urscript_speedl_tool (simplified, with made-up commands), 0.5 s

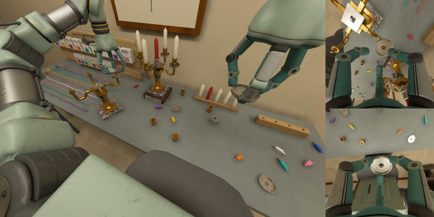R 178 141 193, 0 100 0, 47 0 -88, 48, tips 0 -27 146, 29 17 147, -30 18 146. L -239 259 508, 0 100 -1, -38 1 92, 51, tips 0 30 146, 30 -19 146, -30 -18 147. Base. Camera 499, 0 73 68, 100 0 0

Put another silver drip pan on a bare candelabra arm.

right: speedl(in_tool([-0.001, 0.001, 0.000, 0.00, 0.00, 0.00]), a=5)
right: rq_move(195)
right: set_thumb([0.000, 0.000, 0.000])
right: set_index([0.000, 0.000, 0.000])
right: set_middle([0.000, 0.000, 0.000])
left: speedl(in_tool([-0.077, -0.189, -0.076, -0.01, -0.01, -0.16]), a=5)
left: rq_move(166)
left: set_thumb([0.000, 0.000, 0.000])
left: set_index([-0.002, 0.001, 0.000])
left: set_middle([0.000, 0.000, 0.000])
set_base([0.000, 0.000, 0.000])
